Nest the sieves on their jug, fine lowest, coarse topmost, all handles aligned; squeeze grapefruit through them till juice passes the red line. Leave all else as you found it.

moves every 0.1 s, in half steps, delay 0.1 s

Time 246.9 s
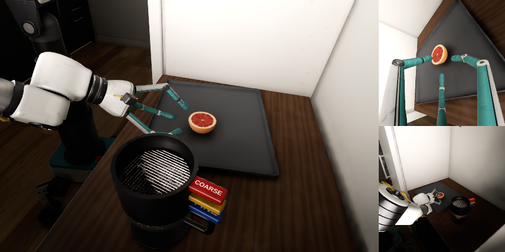C539 R496594374580553529450585482058t500464700i530518700m469518700e380502312

hold
hold
hold
hold
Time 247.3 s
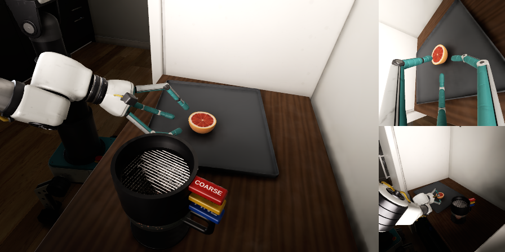C539 R497594374580553529450585482058t500464700i530518700m469518700e380502312

hold
hold
hold
hold
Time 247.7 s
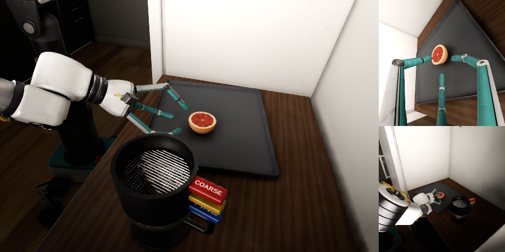C539 R497594374580553529450585482058t500464700i530518700m469518700e380502312

hold
hold
hold
hold
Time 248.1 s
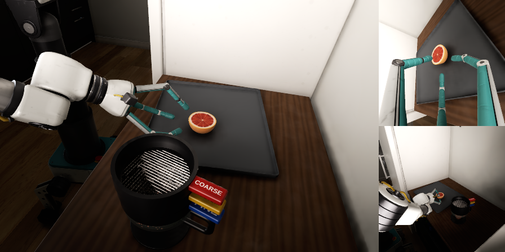C539 R497594374580553529450585482058t500464700i530518700m469518700e380502312

hold
hold
hold
R507502511
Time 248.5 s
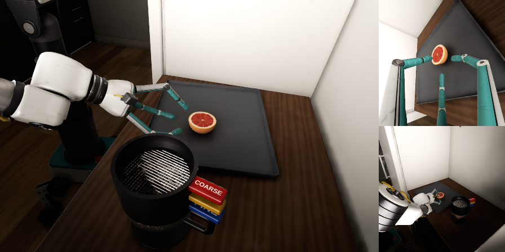C539 R497594374580553529450585482058t500464700i530518700m469518700e380502312

R514508514
R528516519
R538522521e519550510
R544528523
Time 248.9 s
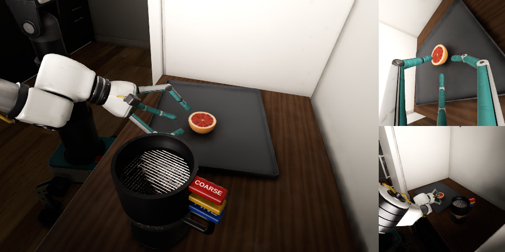C539 R498595375580553529450585482058t500464700i530518700m469518700e381505312

R546528524
R538524521
R530518518
R519510512
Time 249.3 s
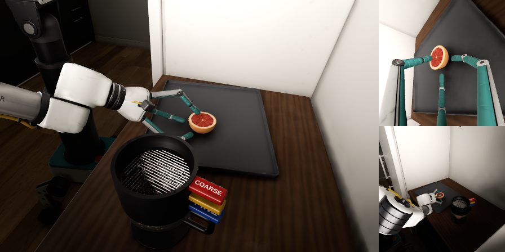C539 R505600378580553529450585482058t500464700i531518700m469518700e385514315

hold
hold
Rt500503500i497499500m503498500
Rt500506500i495497500m505497500
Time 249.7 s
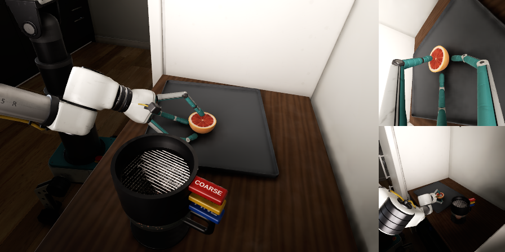C539 R508602379580553529450585482058t500464700i531518700m469518700e386517316

Rt500506500m505497500
Rt500506500i496497500m505497500
Rt500506500i495497500m505497500
Rt500506500m505497500
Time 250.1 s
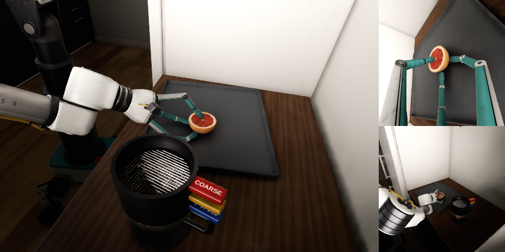C539 R508602379580553529450585482047t500470700i526515700m474515700e386517316

Rt500506500i495497500m505497500
Rt500506500i495497500m505497500
Rt500506500i495497500m505497500
Rt500507499i494497499m506497499
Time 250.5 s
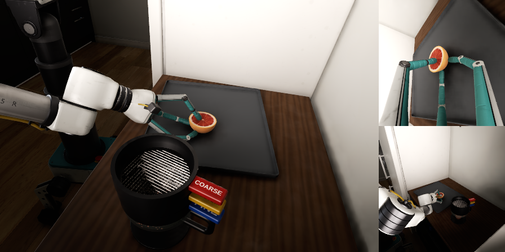C539 R508602378580553529450585482035t500478700i523513700m479512700e386517316

Rt500503499i493496499m507496499
Rt500503499i497498499m503498499
Rt500508498i491495497m509494497
Rt500513496i485492495m515491494
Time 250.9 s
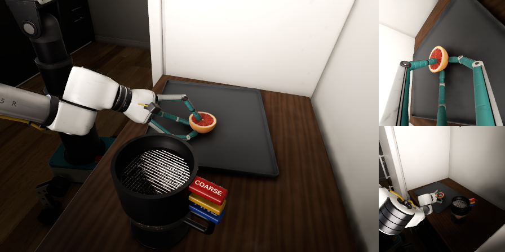C539 R507602378580553529450585482034t500479700i523512701m480512701e386517316

Rt500516495i481489494m519489493
Ri481490494m518489493
hold
hold
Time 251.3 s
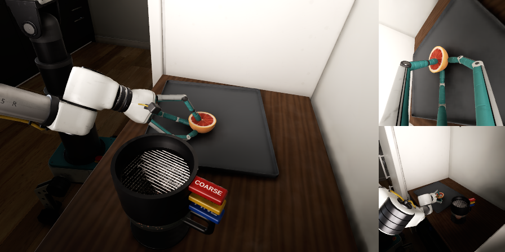C539 R508602379580553529450585482031t500481700i522512700m482512700e386517316

hold
hold
hold
hold
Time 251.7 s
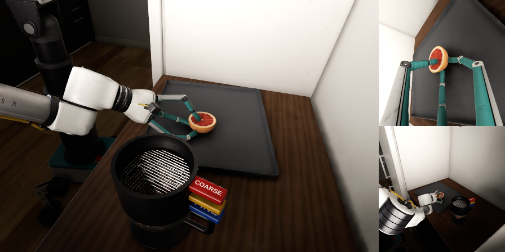C539 R508602379580553529450585482030t500481700i521512700m482512700e386517316

hold
hold
hold
hold
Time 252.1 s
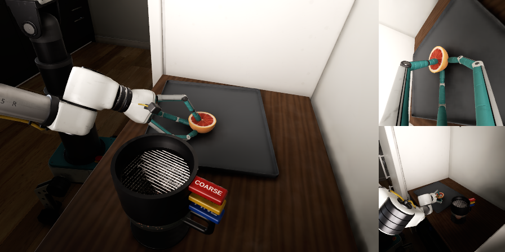C539 R508602379580553529450585482030t500481699i521512700m482512700e386517316

hold
hold
hold
hold
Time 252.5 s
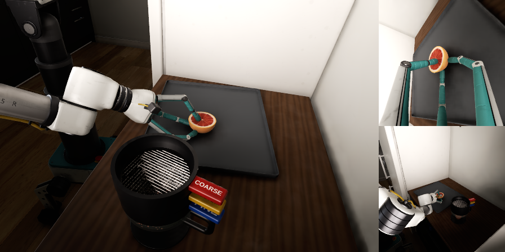C539 R508602379580553529450585482030t500481699i521512700m482512700e386517316

hold
hold
hold
hold
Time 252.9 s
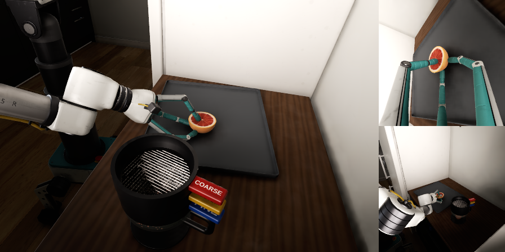C539 R508602379580553529450585482030t500481699i521512700m482512700e386517316

hold
hold
hold
hold
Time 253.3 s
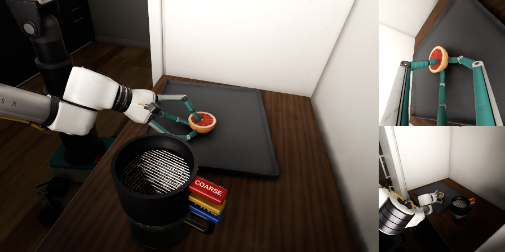C539 R508602379580553529450585482030t500481699i521512700m482512700e386517316

hold
hold
hold
hold
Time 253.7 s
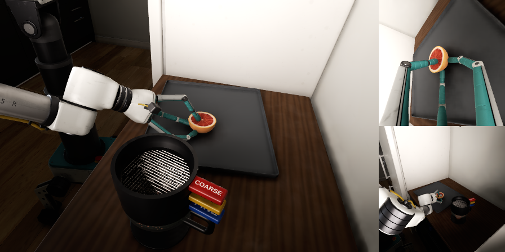C539 R508602379580553529450585482030t500481699i521512700m482512700e386517316

R501484508
R503468512
R506440519
R507414523502502500500
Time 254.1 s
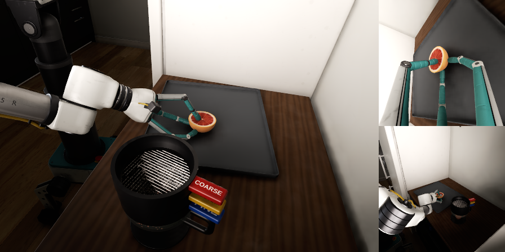C539 R508602379580553529450585482030t500482699i521512700m482512700e387516315

R507394525511508505500
R505384523525518511500
R506384519538528517500
R504388519546536522500
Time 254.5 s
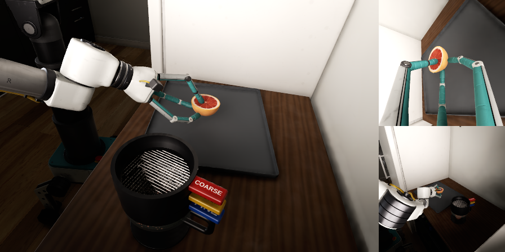C539 R509587382579553529448584488030t500482699i521512700m482512700e387507313

R504394517551540524500
R502400516553544525500
R502408516555544525500
R502412514553544525500
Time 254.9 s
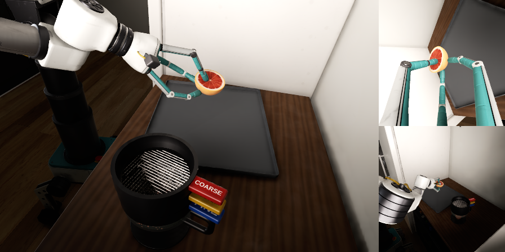C539 R510572384579555528439578516030t500482699i521512700m482512700e386500312

R502416514553544525500
R503420512553546525500
R499426508553546525500
R498434500551546524500
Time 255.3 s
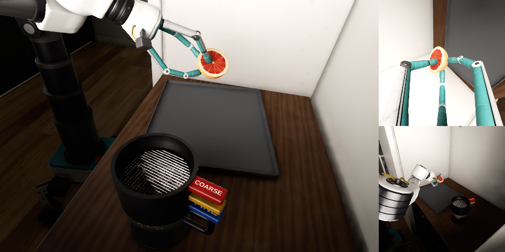C539 R510557386577558525439556556030t500482699i521512700m482512700e386497311

R494448485552546522500
R491458471552548522500
R487472458552548522500
R482480447552548522500
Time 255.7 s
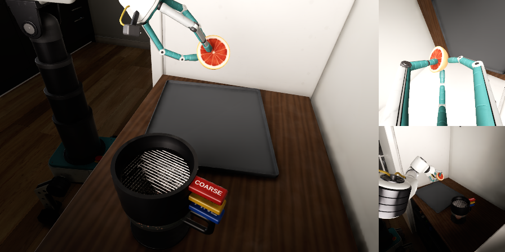C539 R510550384576561523449532580029t500482699i521512700m482512700e385493311

R481486439552548520500
R482490435552550520500
R482492435552550520500
R482492435550550520500
